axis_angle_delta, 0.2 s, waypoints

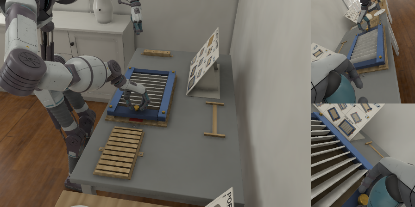R 483 -208 877, 1 -2 -100, 94 33 0, 29, tips 21 33 153, 30 82 154, 6 83 155. L 344 432 992, 1 0 -100, -46 89 0, 11, tips 24 -36 133, 26 -81 135, 9 -54 92. Base. Camera 767 -1325 1736, -13 80 -59, 99 17 0

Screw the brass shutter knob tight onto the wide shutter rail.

right position: 0.0 0.0 0.1; rotation: 0.02 0.01 1.00 39.2; gripper: 3.0; thumb: 0.0 0.0 0.0; middle: -0.1 -0.1 0.0
left position: 0.1 0.0 0.0; rotation: -0.30 0.95 0.08 0.2; gripper: 1.2; thumb: 0.0 0.0 0.1; index: 0.0 -0.1 0.0; middle: 0.0 0.0 0.0
base: -0.1 0.0 0.0
